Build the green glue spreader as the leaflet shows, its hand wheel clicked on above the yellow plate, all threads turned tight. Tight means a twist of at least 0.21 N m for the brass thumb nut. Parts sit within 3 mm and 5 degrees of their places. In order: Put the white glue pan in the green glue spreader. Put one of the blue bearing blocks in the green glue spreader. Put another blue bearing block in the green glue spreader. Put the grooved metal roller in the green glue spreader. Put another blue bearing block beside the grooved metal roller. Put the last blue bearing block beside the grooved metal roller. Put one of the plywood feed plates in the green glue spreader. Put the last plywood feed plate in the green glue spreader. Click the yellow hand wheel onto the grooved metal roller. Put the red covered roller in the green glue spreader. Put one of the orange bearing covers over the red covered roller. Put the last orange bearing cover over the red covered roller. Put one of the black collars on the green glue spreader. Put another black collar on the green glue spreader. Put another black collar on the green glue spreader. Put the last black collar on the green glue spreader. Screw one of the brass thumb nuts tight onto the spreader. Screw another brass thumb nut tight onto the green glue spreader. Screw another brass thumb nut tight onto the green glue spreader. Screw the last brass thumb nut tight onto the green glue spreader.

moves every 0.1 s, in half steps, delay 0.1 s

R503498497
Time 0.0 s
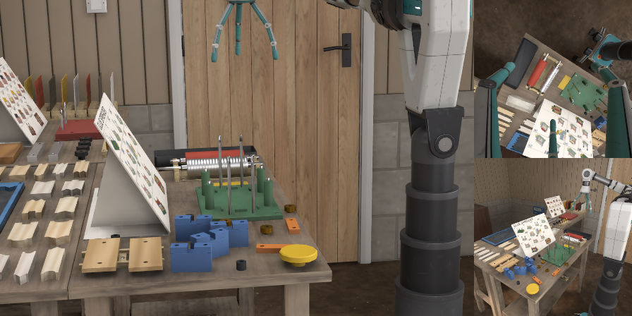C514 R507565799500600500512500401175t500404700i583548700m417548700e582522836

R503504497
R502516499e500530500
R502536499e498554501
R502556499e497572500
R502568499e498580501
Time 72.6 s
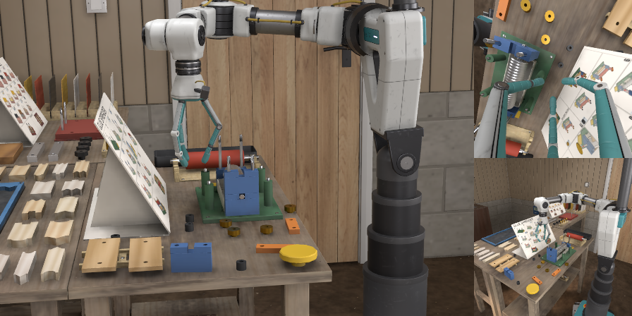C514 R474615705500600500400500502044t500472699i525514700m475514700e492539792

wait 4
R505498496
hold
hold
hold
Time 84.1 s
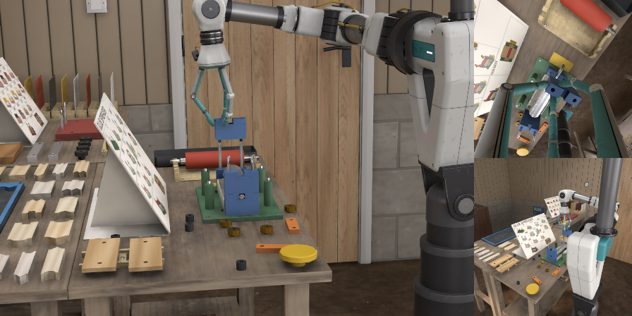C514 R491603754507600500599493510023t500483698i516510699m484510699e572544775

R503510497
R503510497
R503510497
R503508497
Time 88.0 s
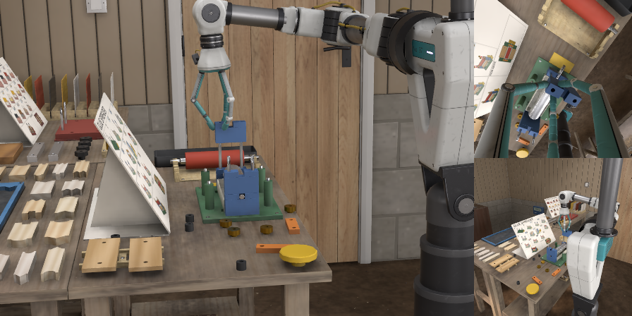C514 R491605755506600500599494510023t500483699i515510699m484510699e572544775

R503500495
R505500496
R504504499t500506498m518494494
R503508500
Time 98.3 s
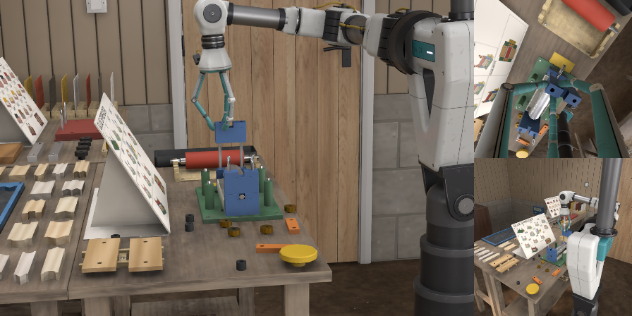C514 R491605754506600500599495510023t500482699i516509698m484509698e573544775

R504502505
R501502504
R503506500
R505508496
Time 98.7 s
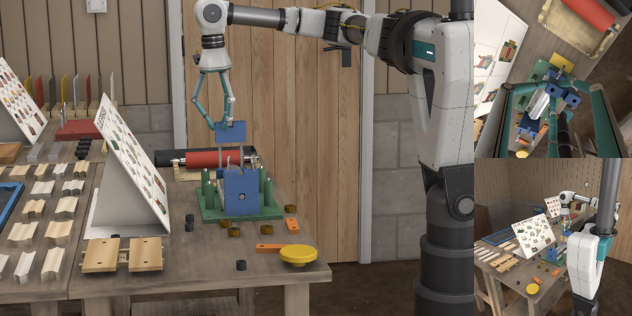C514 R491605755506600500599494510023t500482699i516509698m484509698e573544775

R506510495
hold
R502498499500500500500
R501498502
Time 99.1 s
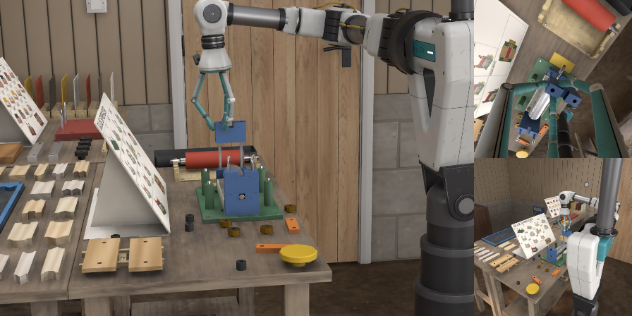C514 R491605754505600500599495510023t500482699i516509698m484509698e573544775

hold
hold
R503500500
hold
hold
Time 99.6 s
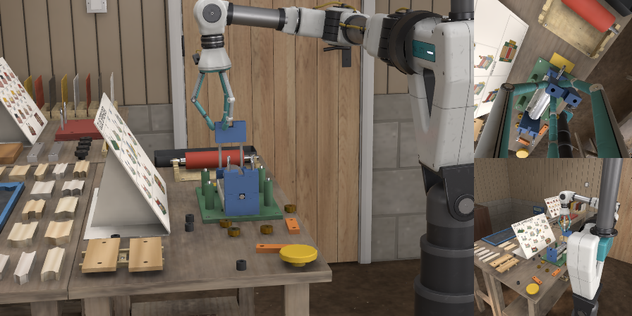C514 R491605754506600500599495510023t500483699i516510699m484510698e573544775

R503502500
R504502499
R506502500
R504502502
Rt500507498m517496496
R503502503
R501502502
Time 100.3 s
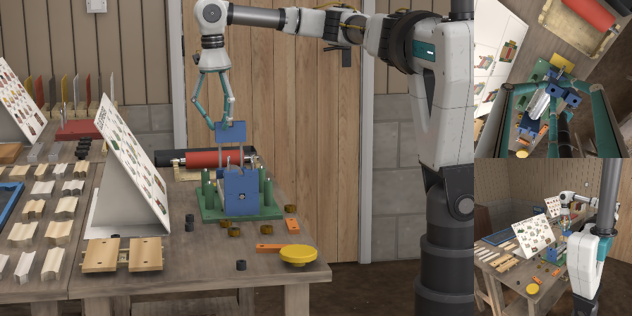C514 R491605755505600500599495510023t500483699i516510699m484510698e573544775

R500504500i481495494
R500504497
R502504496
R505502496
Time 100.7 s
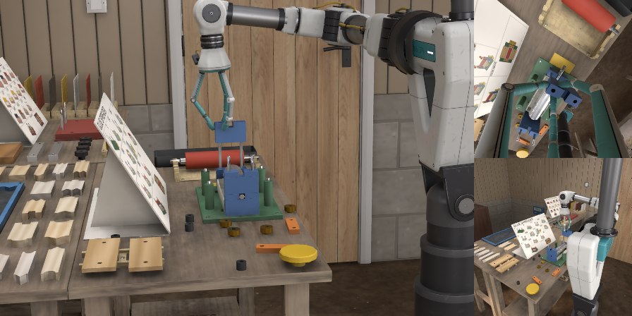C514 R490605754506600500599494510023t500484699i515511699m484511699e573544775

R507502496
R507502499
R510502502
R507502505
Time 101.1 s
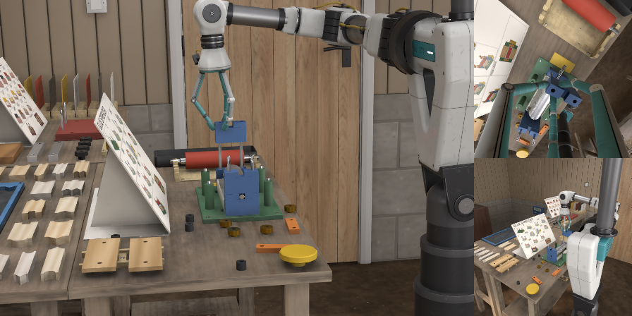C514 R491605754505600500599495510023t500483699i515510699m484510699e573544775

R505504506
R502504506
R498504504
R497504500
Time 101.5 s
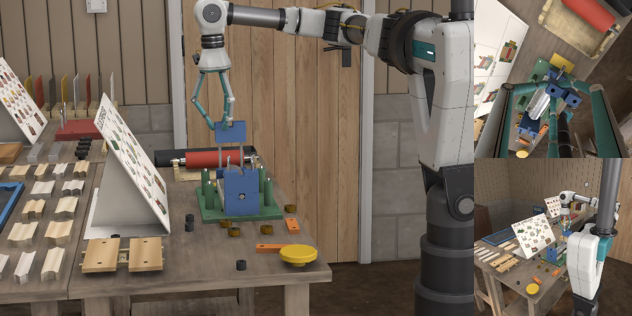C514 R491605755505600499599495510023t500483699i515510699m484510699e573544775

R497504497
R500506497
R504508499i482495494
R507508499
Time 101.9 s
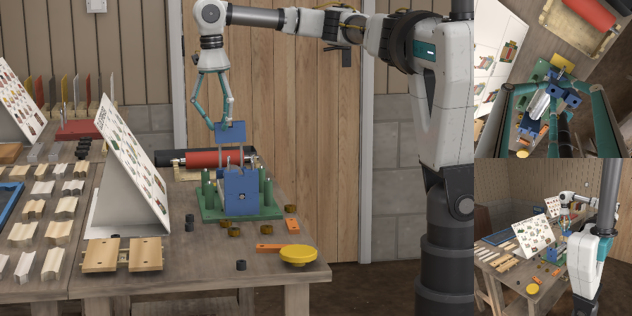C514 R490606755506600500599494510023t500484699i515511699m483511699e573544775

Ri482494494
hold
hold
R503518500
R504540499
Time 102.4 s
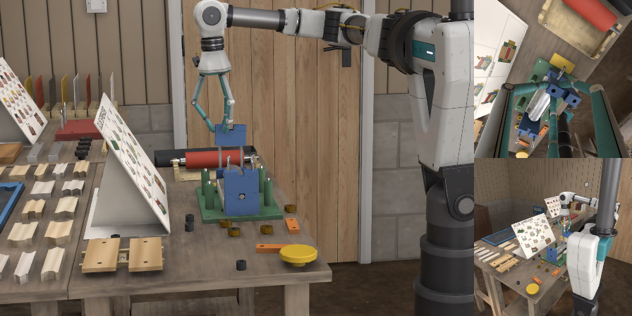C514 R491607755506600500599495510023t500484699i515511699m483511699e573544775

R504564499i482493494
R504574499
R503572500
R504562499
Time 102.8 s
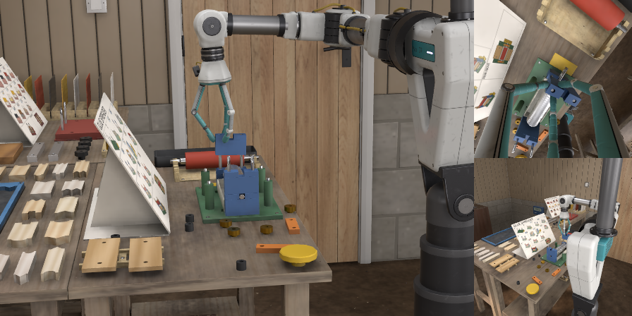C514 R490616755506600500599494510023t500483699i515510699m483510699e574545775

R504542499
R504524499
hold
hold
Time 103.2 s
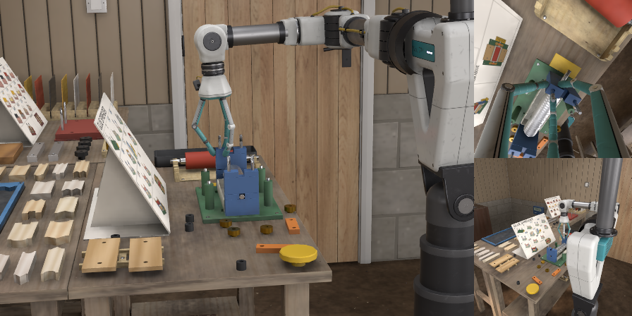C514 R491623755506600500599494510023t500483699i515510699m483510699e574546775

hold
R502496499
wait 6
Rt500506498m519496494
Ri483495494m518496494
Rt500503500i492497498m509498498
Rt500499500i500500501m500500501
Ri501500500m499501500
Rt500498500i501501500m499501500
Rt500498500i501501499m499501499
Rt500497500i503502500m498502500
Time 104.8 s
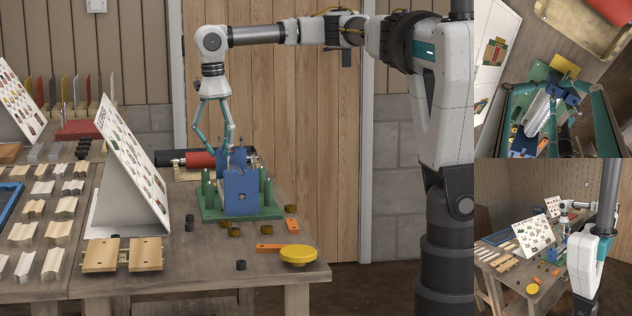C514 R490623755506600500599494510028t500481699i517511699m481511700e574546775

Rt500494500i504502500m496503500
Ri504501500
Rm498500500
Rt500499500i502500500
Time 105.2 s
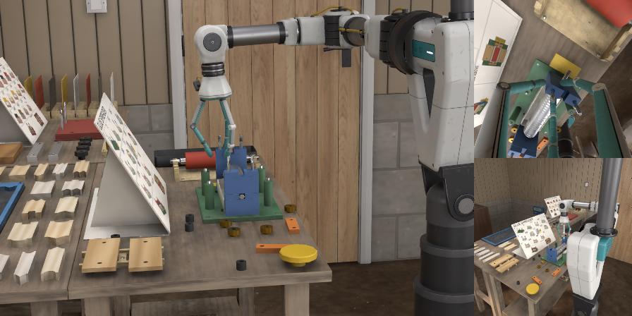C514 R490623755506600500599494510038t500475699i521513699m477513700e574546775

R503482497t500493501i506503501m495502500
R504460499t500488501i511506501m491506500
R503426495t500484500i514508500m487508500
R501396489t500483500i515509500m485509500
R493400461t500483500i515509500m485509500
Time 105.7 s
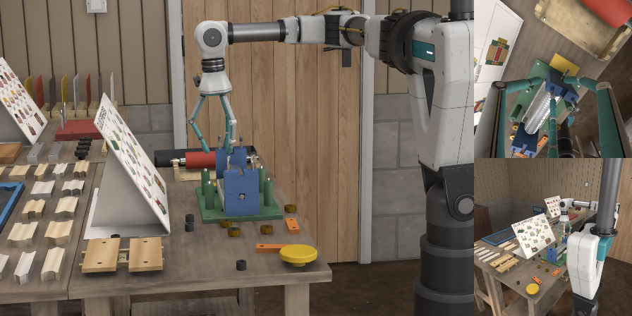C514 R491616755505600500599495510066t500460700i534520700m466520700e574545775

R482430422501500502500t500487500i513507500m487507500
R472470386
R465502366
R464518359t500499500
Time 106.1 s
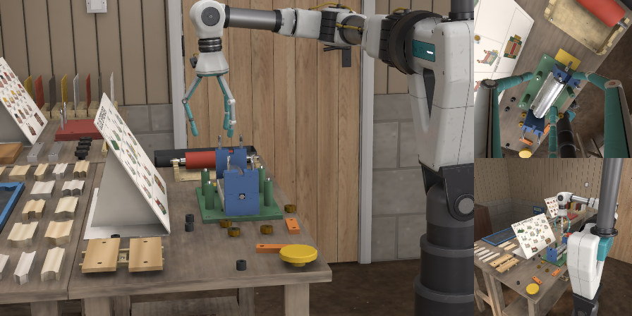C514 R487606743505600500599495510099t500444700i549528700m451528700e566544773

R464526356e417496469
R465528358500500503500
R464528356
R464528356
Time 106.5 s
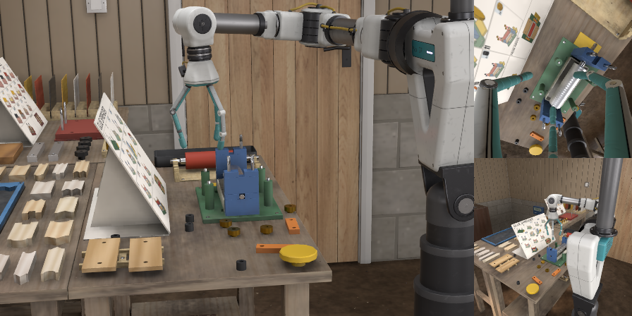C514 R481611722504600501599496510100t500444700i549528700m451528700e552543767

R465528355
R465528355498500501500
R464528356
R464528356498500504500e412506428
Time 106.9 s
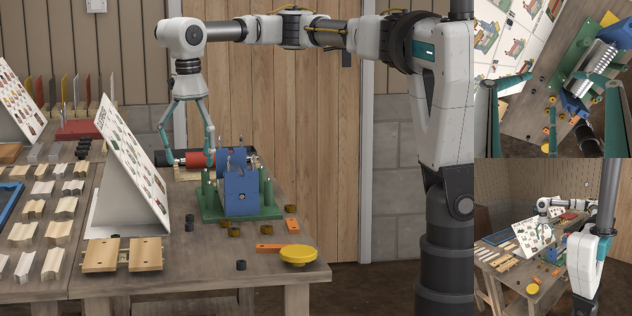C514 R475615700504600501599496510100t500444700i549528700m451528700e536544758

R464528356e411506421
R464528356
R465530358
R462528357
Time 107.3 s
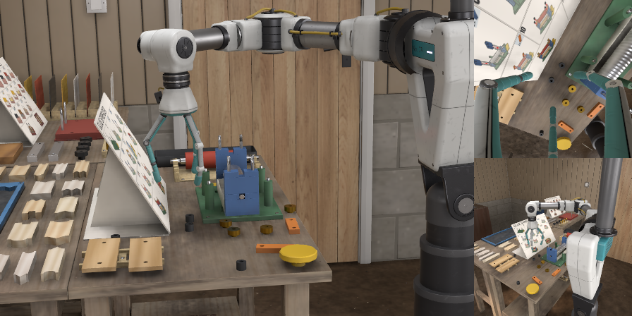C514 R469620678503600501599497510100t500444700i549528700m451528700e521545744

R465528358500500503500
R465528358
R464528356
R465530358498498504500
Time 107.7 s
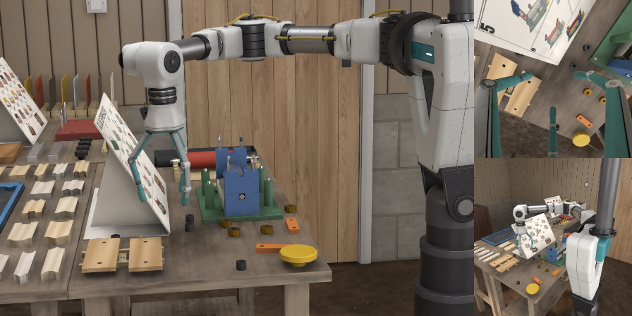C514 R463625656502600501599498510100t500444700i549528700m451528700e509548727

R466532362
R474540389
R483548427
R494552463
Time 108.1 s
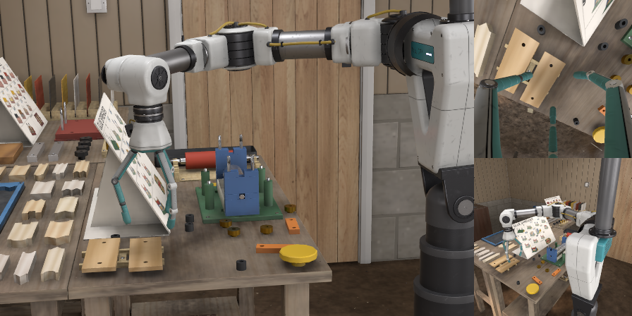C514 R457630636501600501599499511100t500444700i549528700m451528700e503551710

R500546484
R500530494
hold
R502506499
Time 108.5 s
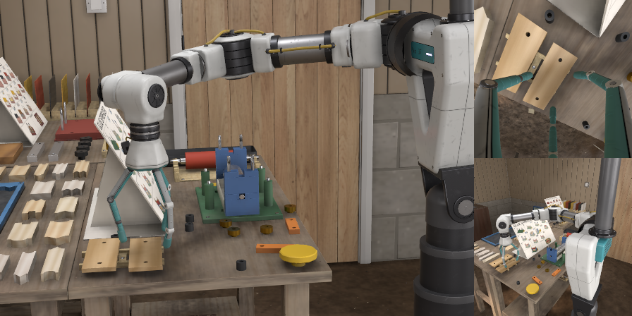C514 R456638633501600500599499511100t500444700i549528700m451528700e502555708

hold
hold
hold
R503498497
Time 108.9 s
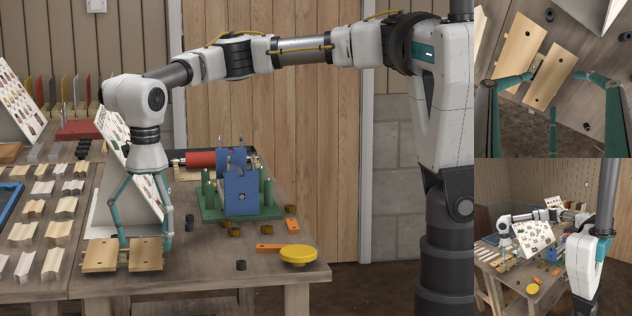C514 R456638633501600500599499511100t500444700i549528700m451528700e502555708

R503510497501502502500
R503524497500502503500
R503534497
R503534497e502516496
R502524499e502508496
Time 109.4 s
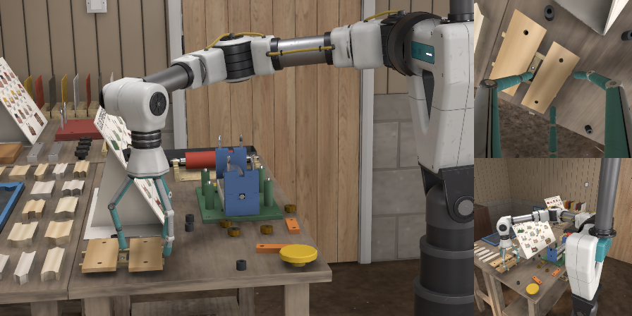C514 R456642633500600500599500510100t500444700i549528700m451528700e503557708

hold
R502504499
Rt500502500i498499500m502499500
Rt500508500i493496500m507496500
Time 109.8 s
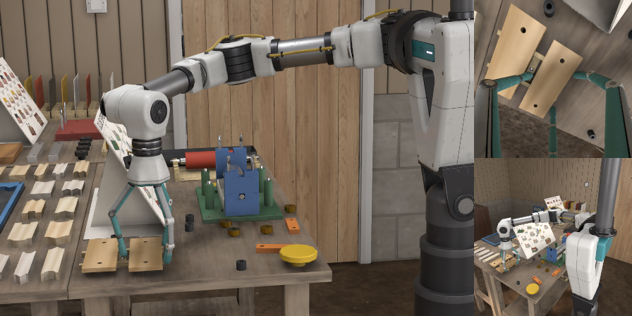C514 R456644633500600500599500510100t500444700i549528700m451528700e503557708

Rt500501500i498499500m502499500
Rt500506499i492496499m508496499
Rt500509499i487493499m512493499
Rt500511499i486492499m513492499
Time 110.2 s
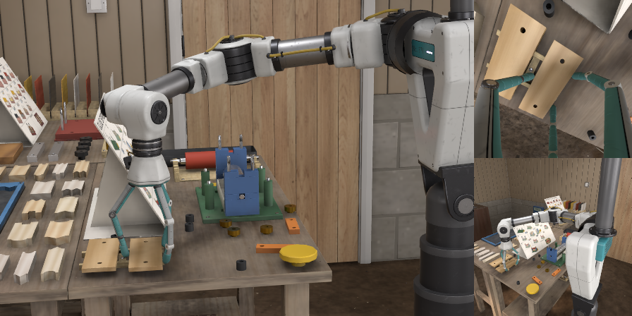C514 R456645633500600500599500510089t500449699i545526699m458525699e503557708

Rt500512499i484490498m510492499
Rt500515499i492489499m508491499
Ri495488499m506490499
Rt500513499m506489499
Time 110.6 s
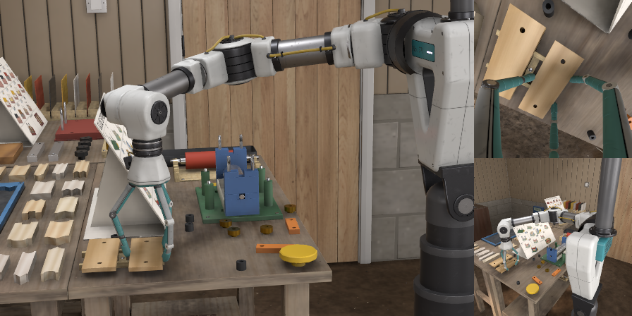C514 R456645633500600500600500510079t500451699i537526699m464524699e503557708

hold
Ri496487499m505489499
hold
R502494499i497487499m504489499
R502472499
R502444499
R502406499i498488499m503488499
R504380502
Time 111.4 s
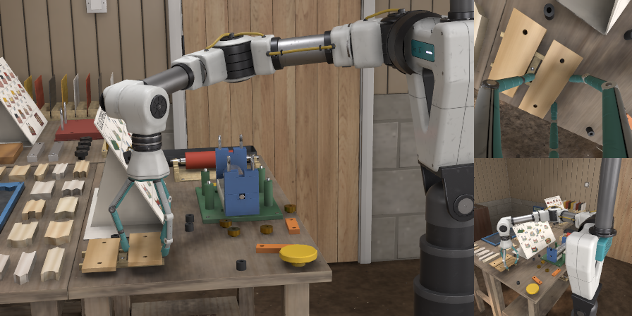C514 R456638633499600500600501510079t500450699i538523699m464524699e503554709

R509366516
R516368539
R526398575
R536430607
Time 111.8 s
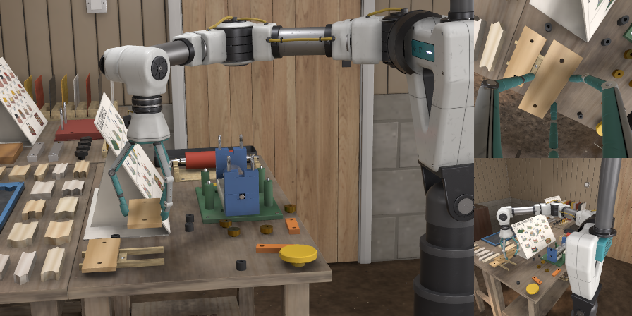C514 R458619638499600500599501510079t500449699i538523699m464523699e504545715

R541464629
R547484638
R548494639
R549496641502498499500
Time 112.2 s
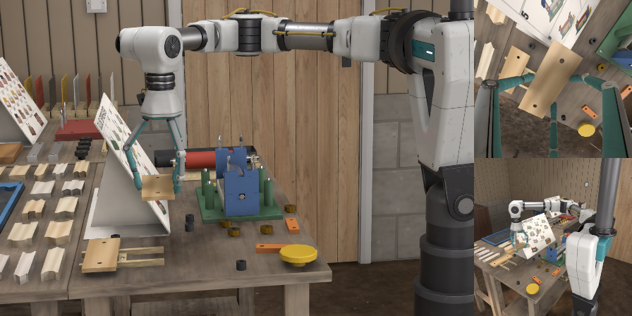C514 R464615658499600500599501510079t500449699i538523699m464523699e513544733

R548498642e585498612
R548498642
R548498642
R546496640
